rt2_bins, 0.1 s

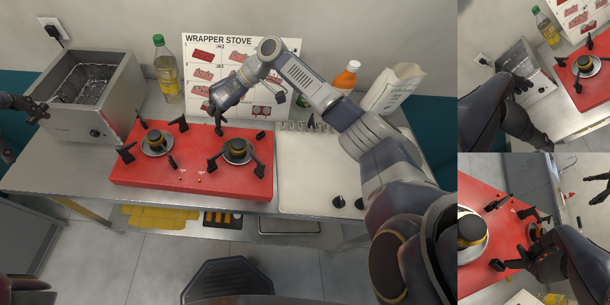R 569 -31 169, 29 30 -91, -55 83 9, 0, tips 16 40 124, 24 54 125, 7 54 125, -10 43 56, -22 42 51. L 422 381 312, 0 0 -100, -98 20 0, 96, tips 15 12 123, 21 -106 124, 4 -106 125, -13 -107 122, -28 -104 102. Base. Head -7 57. Camera 103 -7 665, 53 -7 -84, -12 -99 0

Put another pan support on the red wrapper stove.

0 128 128 125 127 128 129 255 128 128 128 128 128 128 128 128 128 128 128 128 128 128 128 128 128 128 128 128 128 0 128 128 128 128 128 128 128 128 128 128 128 128 128 128 128 128 128 128 128 128
